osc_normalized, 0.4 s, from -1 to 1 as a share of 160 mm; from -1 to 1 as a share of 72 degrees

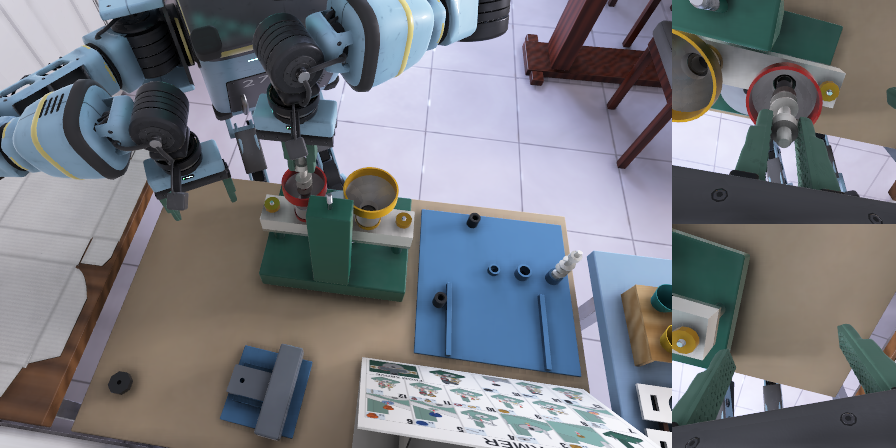R 387 -243 241, 0 1 -100, 0 -100 -1, 88. L 429 -71 318, 0 0 -100, -50 -86 0, 21. Base. Camera 859 -180 871, -47 18 -86, 38 93 -1

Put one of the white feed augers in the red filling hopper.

[0.000, 0.000, 0.000, 0.000, 0.000, 0.000, -0.61, -0.002, -0.002, -0.059, 0.000, 0.000, 0.000, 0.99, 0.000, 0.000, 0.000]
